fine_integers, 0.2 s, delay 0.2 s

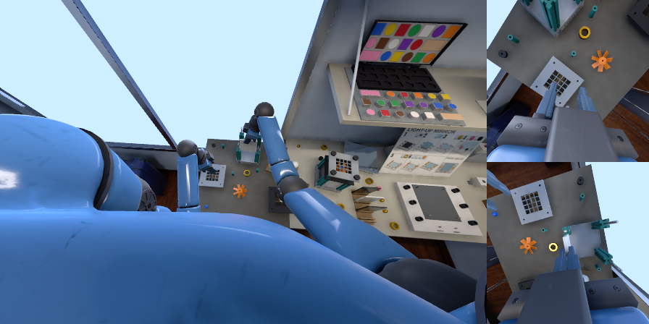R 549 131 239, -4 29 -96, 99 12 0, 5. L 384 265 182, 18 -23 -96, -78 -63 0, 41. Base. Camera 91 17 935, 43 12 -89, 28 -96 0
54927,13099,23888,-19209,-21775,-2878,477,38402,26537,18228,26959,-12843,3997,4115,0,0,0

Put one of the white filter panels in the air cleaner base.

54905,13107,20074,-19209,-21777,-2885,16,38387,26530,18239,26960,-12844,4000,4115,2,14,2
